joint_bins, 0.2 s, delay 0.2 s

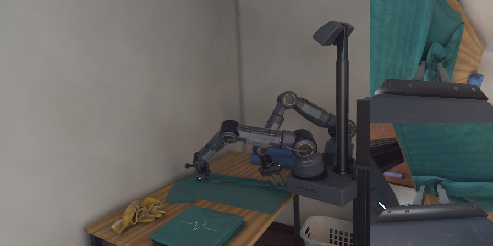R joints -52 73 -2 89 -10 61 -45, 267 95 792, -28 -34 -90, 90 23 -37, 30. L joints 38 64 23 65 5 38 -10, 647 306 788, 41 -51 -75, 31 -70 64, 30. Torso joints 516. Base. Camera -644 1427 1404, 78 -60 -15, -62 -78 -8

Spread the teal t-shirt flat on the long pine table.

127 117 121 136 140 121 137 104 120 115 117 137 123 124 139 105 127 128 128 128
